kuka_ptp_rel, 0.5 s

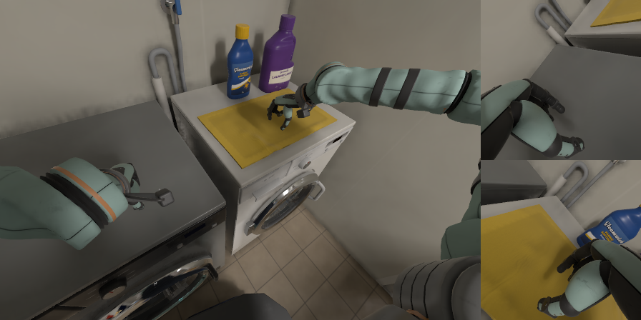R joints 103 91 -97 105 100 -41 31, 578 -326 939, 6 3 -100, 94 35 7, 27, tips 13 12 105, 13 67 105, 5 37 62. L joints 100 54 -76 138 98 -123 154, 430 79 942, 8 0 -100, -99 -10 -8, 27, tips 13 -12 104, 13 -66 105, 5 -37 62. Torso joints 177. Base. Head -20 38. Camera 186 -36 1289, 59 -27 -76, -34 -94 7

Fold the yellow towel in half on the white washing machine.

R: PTP_REL {A1 -0.53, A2 -0.01, A3 -0.01, A4 -0.82, A5 0.95, A6 0.63, A7 -1.57}
R: GRIP(27.3)
L: PTP_REL {A1 0.37, A2 -0.92, A3 -0.27, A4 -0.85, A5 0.30, A6 -0.24, A7 0.12}
L: GRIP(27.0)
SET_base({forward 8.4, left -38.1, turn_left -0.69})
